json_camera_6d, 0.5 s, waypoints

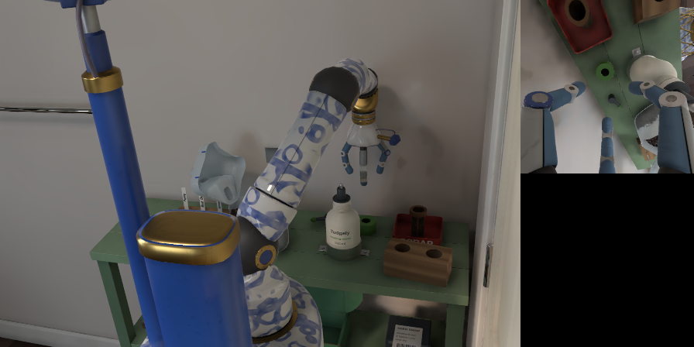R 277 -1 1522, 9 89 45, -94 23 -25, 72, tips 0 -44 146, 38 22 146, -38 22 146. Base. Camera 900, -10 -89 -45
{"arm": {"position": [0.277, -0.001, 1.522], "rotation": [0.323, 0.398, -0.859, -0.942, 0.225, -0.250], "gripper": 0.072, "thumb": [0.000, -0.044, 0.146], "index": [0.038, 0.022, 0.146], "middle": [-0.038, 0.022, 0.146]}, "base": [0.000, 0.000, 0.000]}

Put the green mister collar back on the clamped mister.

{"arm": {"position": [0.297, 0.140, 1.598], "rotation": [0.491, 0.349, -0.798, -0.865, 0.304, -0.399], "gripper": 0.072, "thumb": [0.000, -0.045, 0.146], "index": [0.038, 0.022, 0.146], "middle": [-0.038, 0.022, 0.146]}, "base": [0.000, 0.000, 0.000]}
